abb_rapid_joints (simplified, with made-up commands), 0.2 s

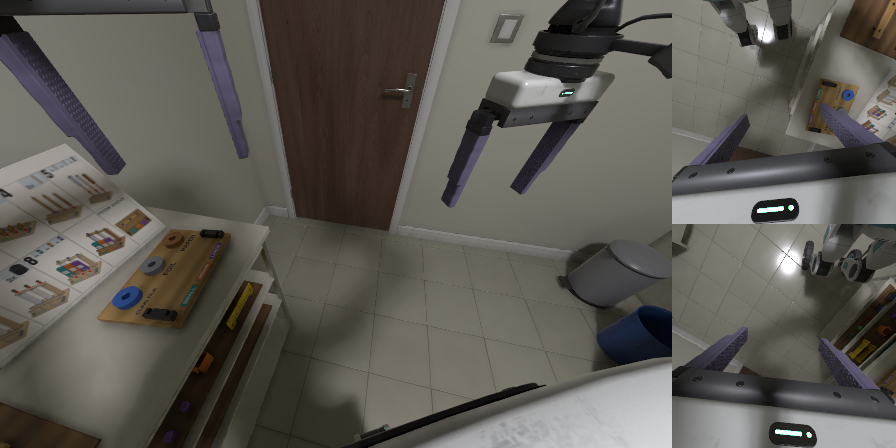R joints -14 127 28 109 -53 87 -148, 379 -340 301, 0 0 -100, 0 100 0, 128. L joints 140 20 -112 80 -44 98 -126, 430 95 400, 0 0 -100, 0 100 0, 128. Torso joints 354. Base. Head -15 45. Camera 149 -21 526, 68 -18 -71, -25 -97 0
T_ROB_R: MoveAbsJ [-14.2,127.1,27.8,108.7,-53.0,87.2,-148.5], v10, fine, tool0;
T_ROB_R: g_MoveTo 128.0;
T_ROB_L: MoveAbsJ [140.5,19.6,-111.6,79.8,-43.9,97.6,-125.8], v10, fine, tool0;
T_ROB_L: g_MoveTo 128.0;
Set_torso [354.2];
Set_base [0.0,0.0,0.0];
Set_head [-14.5,45.0];

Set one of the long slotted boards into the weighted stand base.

T_ROB_R: MoveAbsJ [-14.1,127.2,27.9,108.9,-52.9,87.1,-148.2], v500, fine, tool0;
T_ROB_L: MoveAbsJ [140.5,19.7,-111.6,79.9,-43.8,97.6,-125.8], v400, fine, tool0;
Set_base [42.0,2.0,7.0];
